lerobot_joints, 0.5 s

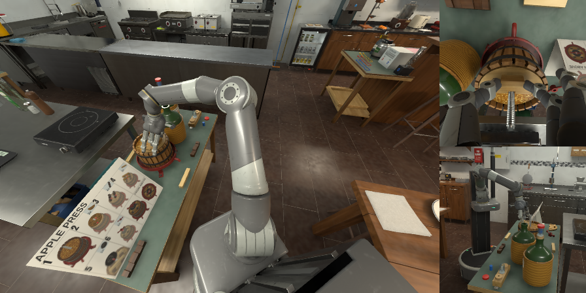R joints 25 48 61 86 -58 68 -120, 689 189 232, 14 19 -97, -78 62 1, 43, tips 0 -35 175, 30 95 176, 0 31 177, -30 95 176. Torso joints 687. Base. Camera 11 123 834, 59 -29 -75, -43 -90 0
{"j1.pos": 25.0, "j2.pos": 47.8, "j3.pos": 60.5, "j4.pos": 86.0, "j5.pos": -58.2, "j6.pos": 68.4, "j7.pos": -120.2, "grip.pos": 28, "thumb_x.pos": 0.0, "thumb_y.pos": -34.9, "thumb_z.pos": 175.3, "index_x.pos": 30.3, "index_y.pos": 94.5, "index_z.pos": 176.1, "middle_x.pos": 0.0, "middle_y.pos": 31.4, "middle_z.pos": 177.4, "ring_x.pos": -30.3, "ring_y.pos": 94.5, "ring_z.pos": 176.1, "t1.pos": 686.9, "forward.pos": 0.0, "left.pos": 0.0, "turn_left.pos": 0.0}

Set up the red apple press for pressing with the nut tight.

{"j1.pos": 24.9, "j2.pos": 48.1, "j3.pos": 60.3, "j4.pos": 86.3, "j5.pos": -58.3, "j6.pos": 67.7, "j7.pos": -119.8, "grip.pos": 20, "thumb_x.pos": 0.0, "thumb_y.pos": -36.0, "thumb_z.pos": 175.4, "index_x.pos": 30.3, "index_y.pos": 94.1, "index_z.pos": 176.3, "middle_x.pos": 0.0, "middle_y.pos": 32.5, "middle_z.pos": 177.4, "ring_x.pos": -30.3, "ring_y.pos": 94.1, "ring_z.pos": 176.3, "t1.pos": 686.9, "forward.pos": 0.3, "left.pos": 0.0, "turn_left.pos": 0.0}
